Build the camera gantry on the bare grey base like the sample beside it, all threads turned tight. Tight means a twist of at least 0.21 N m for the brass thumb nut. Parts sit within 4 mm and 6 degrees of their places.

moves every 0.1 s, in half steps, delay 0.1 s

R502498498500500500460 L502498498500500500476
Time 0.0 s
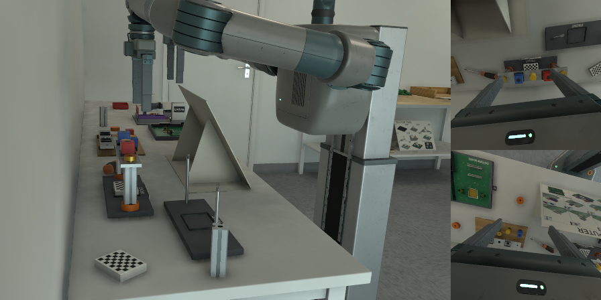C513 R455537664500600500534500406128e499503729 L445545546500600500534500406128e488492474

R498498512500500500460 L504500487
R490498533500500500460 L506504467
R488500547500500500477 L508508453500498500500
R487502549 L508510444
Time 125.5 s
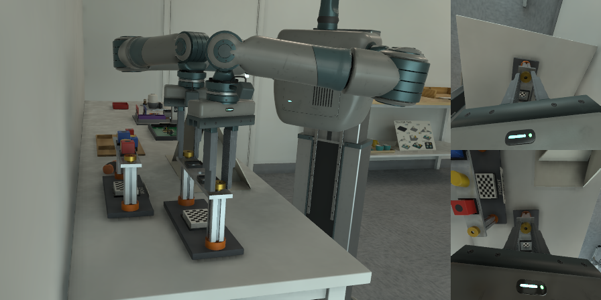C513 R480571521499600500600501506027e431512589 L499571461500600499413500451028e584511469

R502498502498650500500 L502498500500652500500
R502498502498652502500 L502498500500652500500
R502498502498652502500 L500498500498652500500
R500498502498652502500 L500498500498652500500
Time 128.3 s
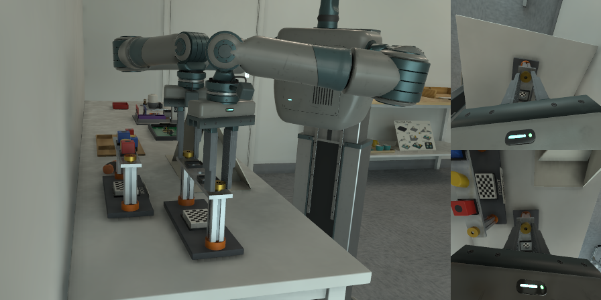C513 R479571521499600500600501506027e430512589 L499571461500600500413500451029e584511469

R502498500498650502500e500498498 L502498500498652500500
R500496500498652502500 L502498500500652500500
R500496502498652502500 L500498500500652500500
R500496502498652502500 L500498500498652500500
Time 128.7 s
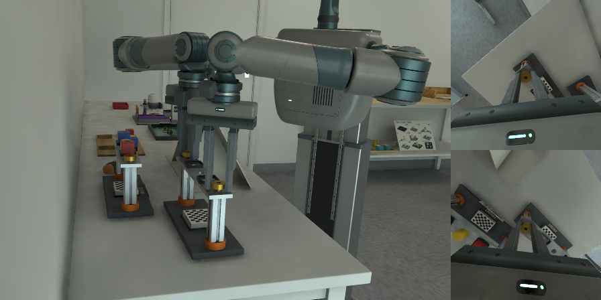C513 R480571521499600500574501433027e431512589 L499571461500600500405500530029e584511469

R500496502498652502500 L500498500498652500500
R500496502498652502500 L500498500498652500500
R500496502498652502500 L500498500498636500500
R499496504498652502500e500494500 L500498500498560500500
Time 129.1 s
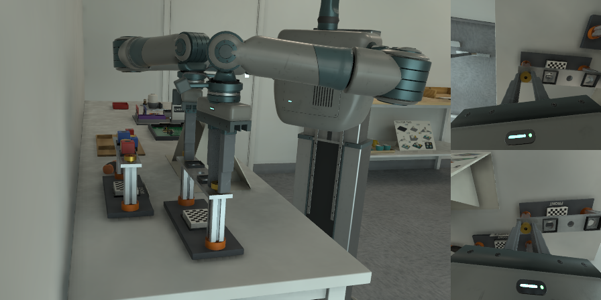C513 R480571520500600500501500400027e431512589 L499571461500600500457500590029e584510469

R499496504498636502500 L500498500498472500510
R499496504500560502500 L500498502498402500508
R499496504500472502510 L500498502498368502500
R499496504500402502500 L499498504500354502500
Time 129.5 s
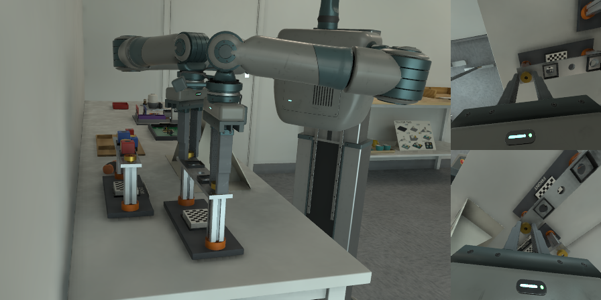C513 R480571520500600500436500423027e431511589 L499571461500600500465500594037e584510469

R499496504500368502500 L502496502500350502500
R502498502500354500500 L502498500500350500500
R502500500502350500500 L502498500500348500500
R502500500502348500500 L502498500500348500500
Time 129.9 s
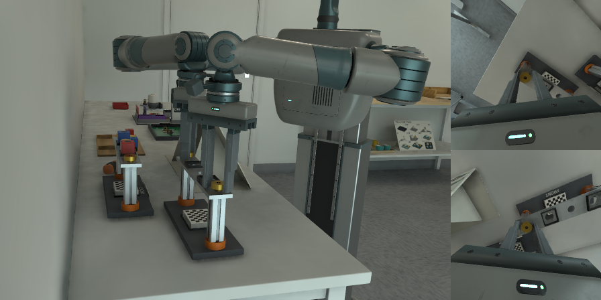C513 R479571521499600500490500401037e430511589 L499571461500600499409500541037e584511469

R502500500502348500500e503500494 L502498502500348500500
R504498503502348500500 L502498502500348502500
R504498503502348500500 L502498502500348502500
R504498503502348500500 L504498503500348502500
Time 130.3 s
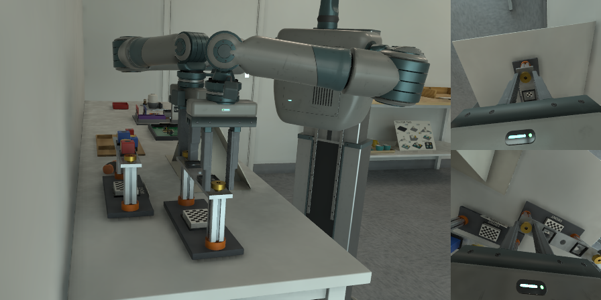C513 R479571521499600500566501425037e431512589 L499571461500600499408500460037e583511469

R502498502502348500500 L504498501502364500479e498500502
R502498500502348500500 L502498500500440500500
R502498500500356500500 L502498502500520500500
R502498500500394500500e500500500 L502498502500552500500
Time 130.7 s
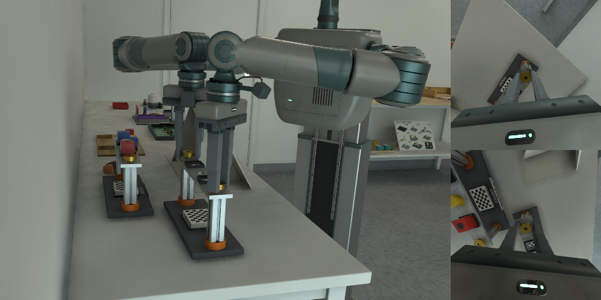C513 R480571521499600500599501487037e431512589 L499571461500600500453499412029e584511469

L502498502500544500500
hold
hold
hold
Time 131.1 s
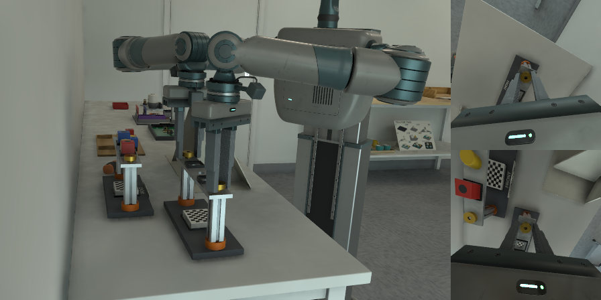C513 R480571521499600500591501542037e431512589 L499571461500600499437499423029e584510469

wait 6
R502498502
hold
hold
R502498502500544498479 L502498502500546500500
R502498500500590498500 L502498502500590498500
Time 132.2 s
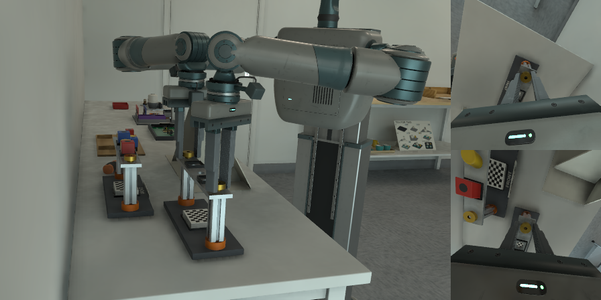C513 R480571521499600500590501543037e430512589 L499571461500600499436499423029e584510469

R504498501500628498500 L502498502500628498500
R502498500500644498500e500496498 L502498502500642498500
R502498500500650498500 L502498502500648498500
R502498500500652500500 L502498502502650498500
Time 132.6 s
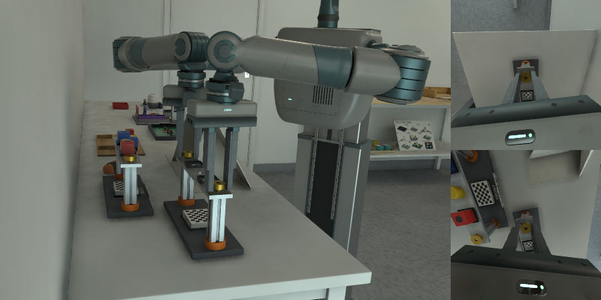C513 R480571521499600500599501488029e431512589 L499571461500600500405500469029e584510469

R502498500500652500500 L502498502502652500500
R502498500498652500500 L502498502500652500500
R502498502498652500500 L500498502500652500500
R502498502500652500500 L500498502500652500500
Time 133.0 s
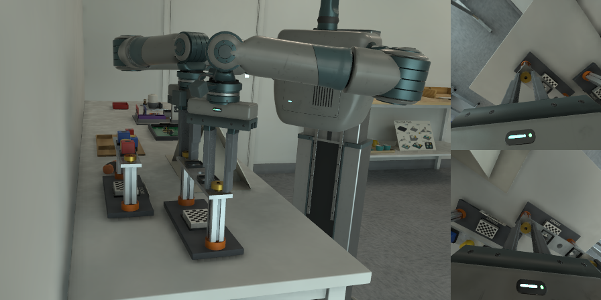C513 R480571521500600501559501419029e431511589 L499571461500600500413500549029e584510469

R500498502500652500500 L500498502500652500500
R502498502500652500500 L500498502500636500500
R502498502500652500500 L500498502500560500500
R502498502500638500500 L500498502500472500510
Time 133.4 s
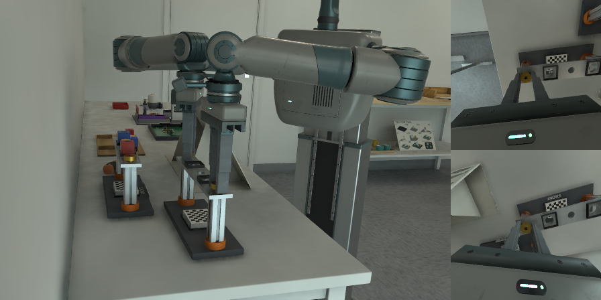C513 R480571520500600500480501402029e430512589 L499571461500600500475500597029e584510469

R502496502500560500500 L500498502500402500508
R501496504500472500510e500498500 L502498502500368500500
R501496504500402500508 L504498503500354500500
R502498502500368500500 L504498503500350500500
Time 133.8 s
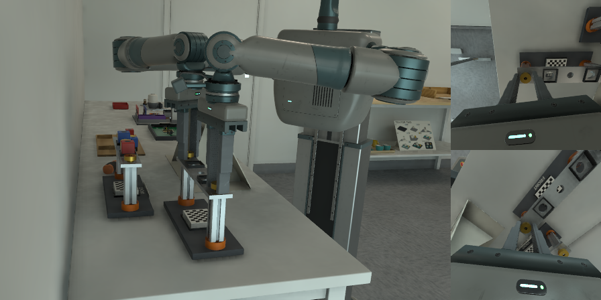C513 R480571520500600500440501420039e430512589 L498571461500600500448500585037e583510469

R502500502500354500500 L502498500500348500500
R502500500500350500500 L502498500498348500500
R502498500500348500500e500498498 L502498500498348500500
R502498500500348500500 L502498502498350500500
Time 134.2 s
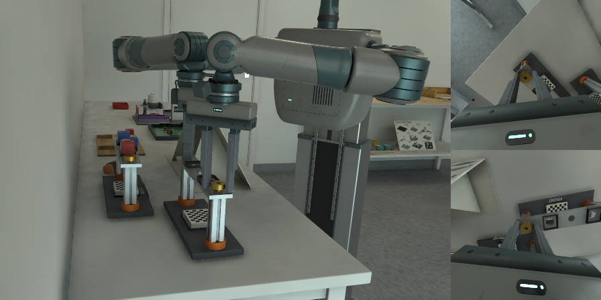C513 R480571521500600500510500400037e430512589 L499571461500600500402500521037e583510469

R502498502498348500500 L502498502500350500500
R502498502500348500500 L502496500500348500500
R502498502500348500500 L502498500500348500500
R502498500500348500500 L502498500500362500479
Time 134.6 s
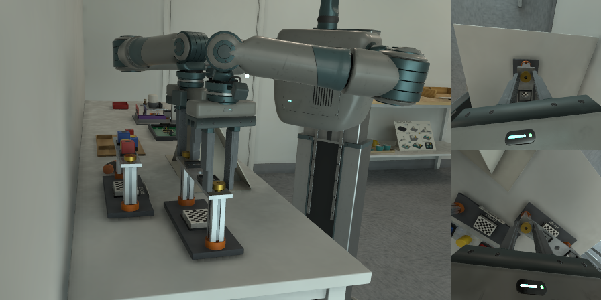C513 R480571521500600500573500432037e430512590 L499571461500600500413500451037e583511469

R502498500500350500500e500498498 L502500502500440500500
R502498500500364500479 L502500502500528500500
R502498502500440500500 L502500502500598500500
R502498502500528500500 L502500502500632500500
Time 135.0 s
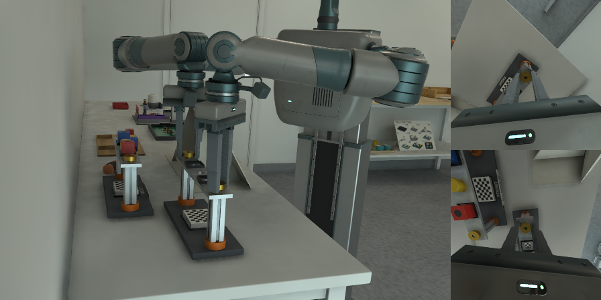C513 R480571521500600500599500516029e430512589 L499571461500600500451500413029e583511469

R502498502500598500500 L502500502500646500500
R502498500500632500500 L502500500500650500500
R502498500500646500500 L502500500500652500500
R502498500500650500500 L502500500500652500500
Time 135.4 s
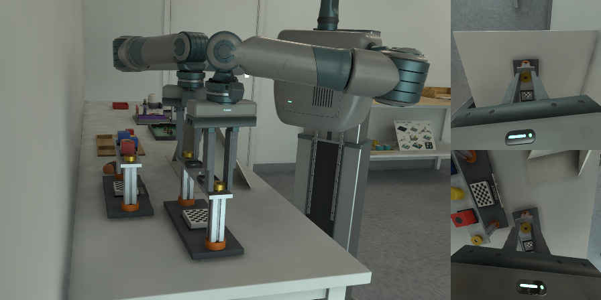C513 R480571521500600500599500487029e430512589 L499571461500600500405500469029e583511469

R502498502500650500500 L502500500500652500500
R502498502500652500500 L500500500500652500500
R502498502500652500500e500494500 L500500500500652500500
R502498502500652500500 L500500500500652500500
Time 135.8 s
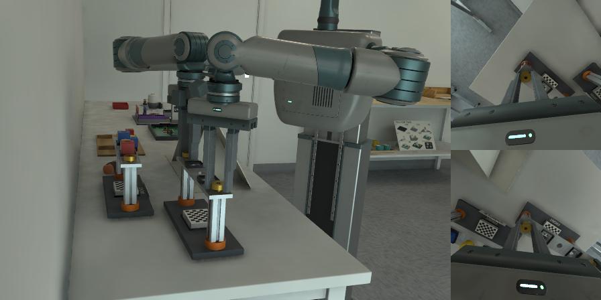C513 R480571521500600500559500419029e430512589 L499571461500600500413500549029e584511469

R502498502500652500500 L500500502500652500500
R502498502502652500500 L500500502500636500500
R502498502502652500500 L500500502500560500500
R502498502502636500500 L500500502500472500510
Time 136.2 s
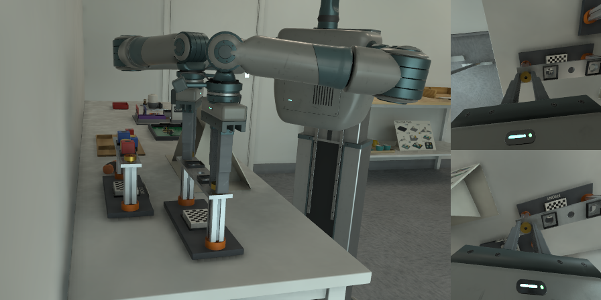C513 R480571520500600500480500402029e430511590 L499571461500600500475500597029e584510469

R502498502502560500500 L500500502500402500508
R501496504502472500510 L500498502500368500500
R501496504500402500508 L502496502500354500500
R502498502500368500500 L502496502500350500500
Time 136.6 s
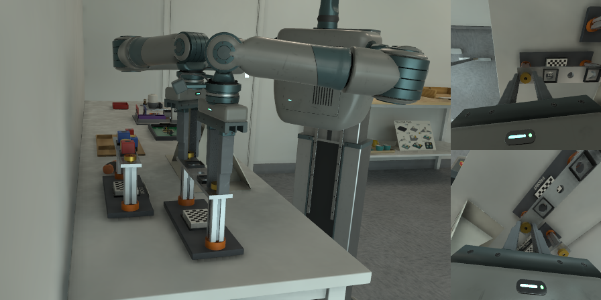C513 R480571520500600500437500422029e430512589 L499571461500600500457500590037e583510469

R502498502500354500500e503498494 L504498503500348500500
R502498500500350500500 L502498500500348500500
R502498500500350500500 L504498501500348500500
R502498500500350500500 L502498500498348500500
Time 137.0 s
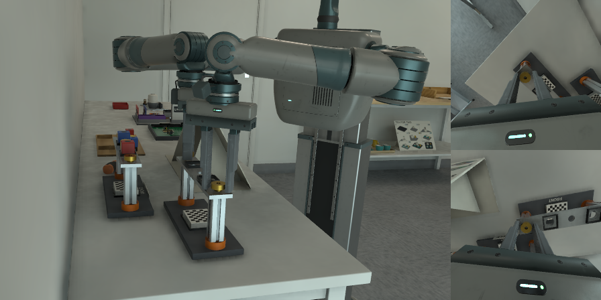C513 R480571521500600500510500401037e430511590 L499571461500600500402500521037e583511469

R502498502500348500500 L502498502498348500500
R502498502500348500500 L502498502500350500500
R502498502500348500500e503498494 L502498502500350500500
R502498500500348500500 L502498500500364500479e493500503
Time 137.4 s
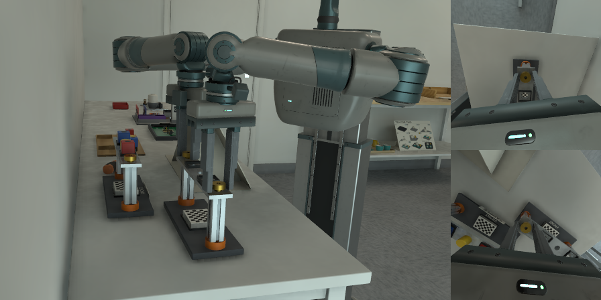C513 R480571521500600500580500440037e430512589 L499571461500600500418500442037e583511469

R502498500500348500500 L502498500500440500500
R502498500500364500479 L502498502500528500500
R502500502500440500500 L502498502500598500500
R502498502500528500500 L502498502500632500500
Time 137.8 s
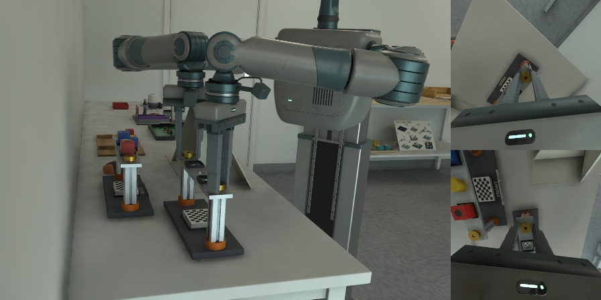C513 R480571521500600501599500516029e430511589 L499571461500600500451500413029e583511469

R502498502500598500500 L502498502500644500500
R502498502500632500500 L502498500500650500500
R502498502500646500500 L502498500500650500500
R502498502500650502500 L502498500500652500500
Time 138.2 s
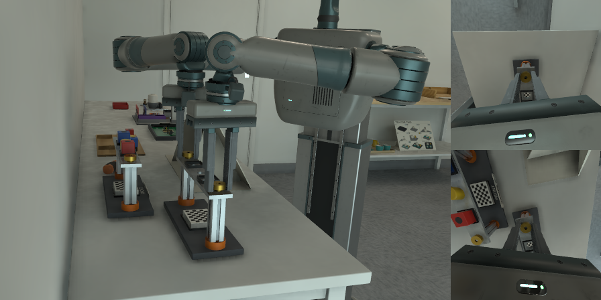C513 R480571521500600500599500487029e430512589 L499571461500600500405500469029e583510469

R502498502500650502500e500496498 L502498500500652500500
R502498502500652502500 L502498500500652500500
R502498502500652500500 L500498500500652500500
R502498502502652500500 L500498500500652500500
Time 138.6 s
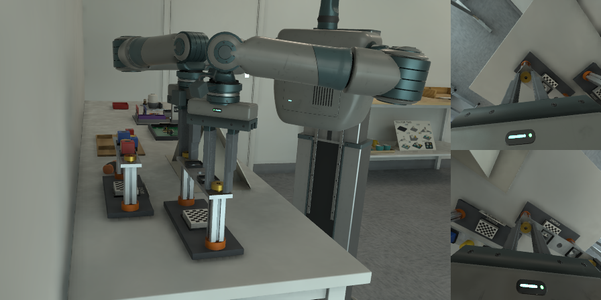C513 R480571521500600500559500419029e430511590 L499571461500600500413500549029e584510469

R502498502502652500500 L500498502500652500500
R502498502502652500500 L500498502500636500500
R502498502502652500500 L500498502500560500500
R502498502502644500500 L500498502500480500500
